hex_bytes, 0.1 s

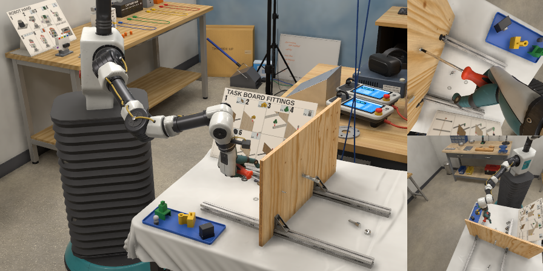R 113 957 1685, 60 57 56, -43 82 -38, 0, tips 53 16 119, 18 28 75, 5 34 68, -10 33 61, -24 37 53. Base. Camera 1853, -1 44 90, 100 3 0

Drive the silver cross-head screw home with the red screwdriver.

7F985E7FA6717EB792FDA800800800800800800800800800800800800800800800800800800
